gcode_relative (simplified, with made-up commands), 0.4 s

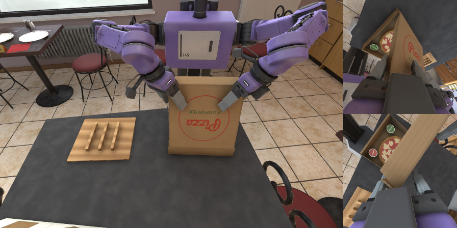R 556 -91 1064, -10 41 -91, 67 71 24, 67. L 554 91 1065, -10 -41 -91, 67 -70 24, 67. Base. Camera 988 -57 1455, -69 -7 -72, -8 100 -3

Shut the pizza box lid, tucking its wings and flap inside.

T1 G91 G1 X-43.2 Y7.0 Z-29.3 A6.7 B-7.7 C4.0 S65.9
T2 G91 G1 X-44.5 Y6.8 Z-28.6 A-6.6 B-8.0 C-2.8 S66.4
